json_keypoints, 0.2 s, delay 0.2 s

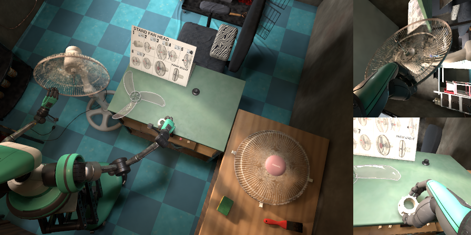R 364 -672 816, 34 29 -89, 67 -74 2, 50, tips 15 12 125, 24 78 125, 6 77 125, -10 40 60, -21 40 55. L 698 67 729, 98 -2 -21, -10 81 -57, 0, tips 15 -42 124, 21 -54 125, 4 -60 124, -12 -57 120, -27 -56 108. Base. Camera -28 -721 2259, 28 -3 -96, -10 -100 0
{"right": {"points": [322.8, -707.1, 922.9, 340.4, -645.9, 815.4, 387.8, -697.6, 816.5], "thumb": [15.3, 12.1, 124.5], "index": [23.7, 77.8, 125.1], "middle": [5.6, 76.7, 125.0], "ring": [-9.6, 40.2, 60.4], "little": [-21.1, 39.8, 54.5]}, "left": {"points": [580.4, 69.4, 753.7, 696.7, 74.9, 723.2, 698.8, 58.5, 734.7], "thumb": [15.1, -41.9, 123.7], "index": [21.2, -54.1, 124.9], "middle": [3.6, -59.9, 123.9], "ring": [-12.0, -57.0, 119.6], "little": [-26.7, -56.1, 108.4]}, "base": [0.0, 0.0, 0.000]}

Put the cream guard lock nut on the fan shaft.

{"right": {"points": [355.1, -652.6, 999.6, 375.9, -616.1, 883.9, 420.9, -646.6, 895.7], "thumb": [17.2, 42.1, 118.4], "index": [22.5, 62.6, 122.5], "middle": [5.3, 61.8, 121.0], "ring": [-9.6, 40.8, 57.9], "little": [-21.2, 40.9, 52.2]}, "left": {"points": [580.4, 69.4, 753.9, 696.6, 75.1, 722.9, 698.7, 58.9, 734.4], "thumb": [20.8, -70.0, 109.6], "index": [19.6, -36.4, 116.8], "middle": [3.8, -58.1, 123.4], "ring": [-11.7, -54.7, 119.0], "little": [-26.8, -56.0, 108.3]}}
